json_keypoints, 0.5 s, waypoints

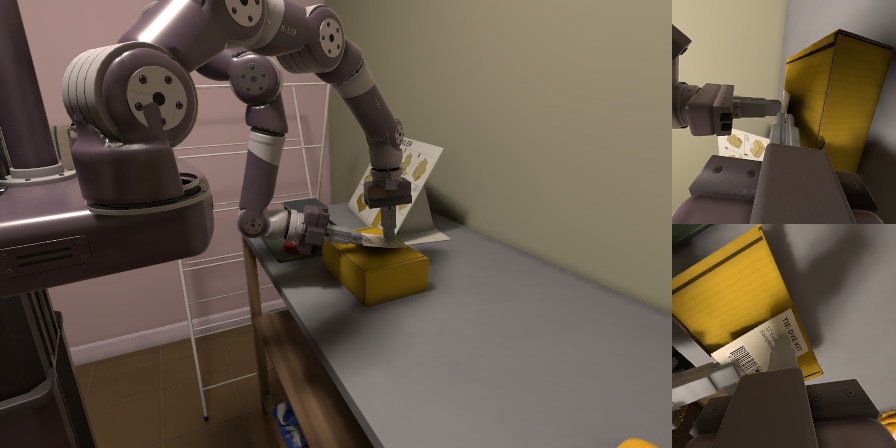R 547 -16 957, 6 -1 -100, 93 -36 6, 0. L 467 0 960, 90 -35 -27, -25 10 -96, 0. Base. Camera 25 -677 1272, 47 82 -33, 86 -51 -3
{"right": {"points": [539.4, -14.8, 1076.6, 537.3, -12.4, 956.3, 555.9, -19.6, 957.5]}, "left": {"points": [359.7, 42.6, 992.1, 464.8, 1.2, 950.4, 469.7, -0.9, 969.8]}, "base": [0.0, 0.0, 0.000]}

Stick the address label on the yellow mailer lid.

{"right": {"points": [538.2, -15.3, 1053.6, 535.1, -12.2, 933.1, 556.6, -20.6, 934.6]}, "left": {"points": [359.6, 42.4, 992.4, 464.7, 0.9, 950.8, 469.6, -1.1, 970.0]}, "base": [0.2, 0.3, 0.000]}
